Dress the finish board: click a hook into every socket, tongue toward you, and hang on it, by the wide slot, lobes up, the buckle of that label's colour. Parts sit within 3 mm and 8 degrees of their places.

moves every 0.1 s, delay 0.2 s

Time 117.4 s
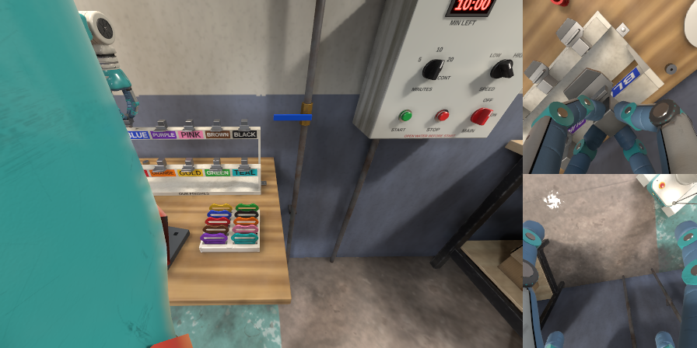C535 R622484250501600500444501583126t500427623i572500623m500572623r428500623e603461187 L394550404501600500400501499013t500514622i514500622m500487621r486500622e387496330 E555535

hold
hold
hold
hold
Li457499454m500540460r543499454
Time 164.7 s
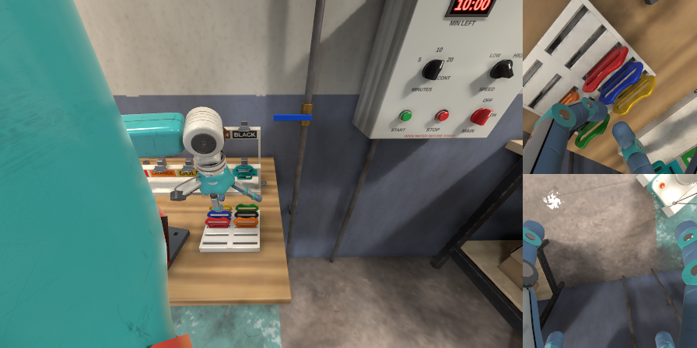C535 R622484250501600500444501583126t500427623i572500623m500572623r428500623e603461188 L471589344499598519400499499126t500601603i512500623m500402606r488500623e401530316 E555535

L500502499
hold
hold
hold
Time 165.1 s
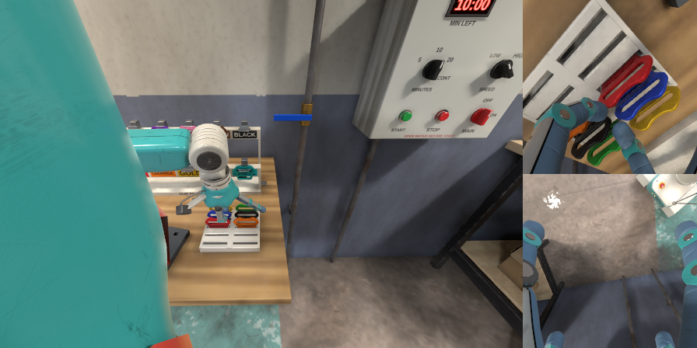C535 R622484250501600500444501583126t500427623i572500623m500572623r428500623e603461188 L473594342500598519400500500126t500601603i512500623m500402606r488500623e403532314 E555535

hold
L499498500
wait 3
L500505499
L500511499
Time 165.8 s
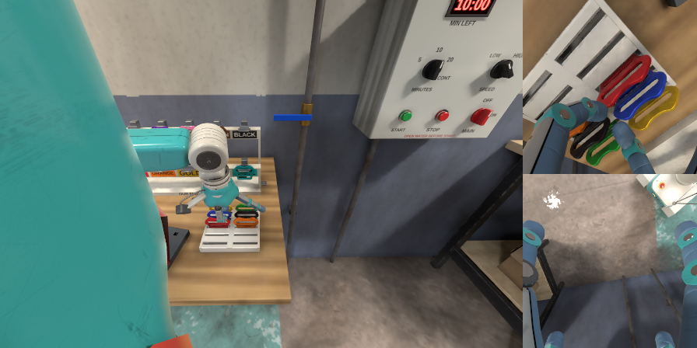C535 R622484250501600500444501583126t500427623i572500623m500572623r428500623e603461188 L473594342500598519400500500126t500601603i512500623m500402606r488500623e403532314 E555535

L500512499
L500509499
L499505499
hold
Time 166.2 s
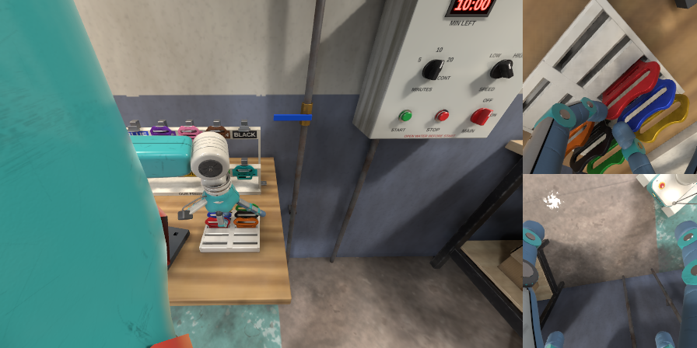C535 R622484250501600500444501583126t500427623i572500623m500572623r428500623e603461188 L473598342500598519400500500126t500601603i512500623m500402606r488500623e403533313 E555535

hold
hold
Li492500498r509500499
hold
Lr507500498
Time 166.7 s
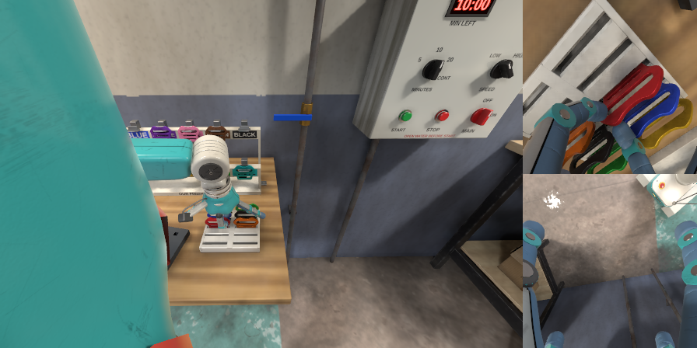C535 R622484250501600500444501583126t500427623i572500623m500572623r428500623e603461188 L473600341500598519400500500126t500601603i512500623m500402606r488500623e404533313 E555535

Li494500498r506500497
Li491500496r508500495
Li488500495r511500494
Li485500493r514500492
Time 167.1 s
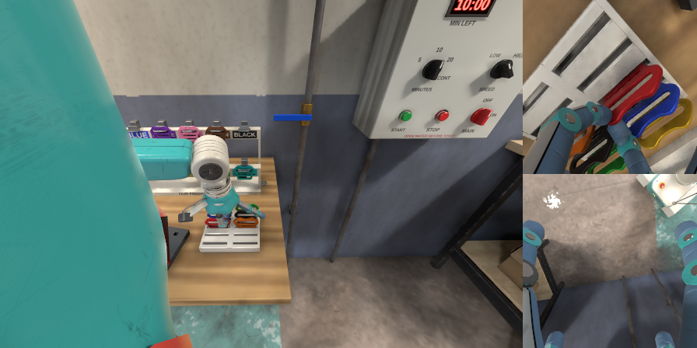C535 R622484250501600500444501583126t500427623i572500623m500572623r428500623e603461188 L473600341500598519400500500126t500601603i507500623m500402606r493500623e404533313 E555535

Li484500491r516500490
Li483500489r518500488
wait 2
L500491500
L500482500
